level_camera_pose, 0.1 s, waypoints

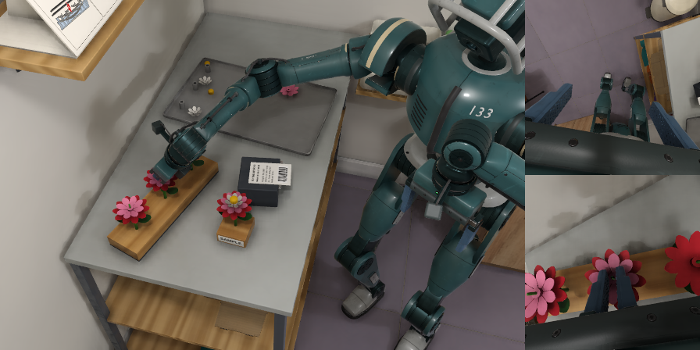R -268 1053 904, -48 82 30, 52 0 85, 12. L 307 797 561, 0 100 0, -69 0 73, 110. Base. Camera 1197, 0 76 65, 100 0 0
R433763476452582530552500585012 L577699390500600500431500573110 B500500500

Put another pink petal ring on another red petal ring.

R433763476452582530552499586000
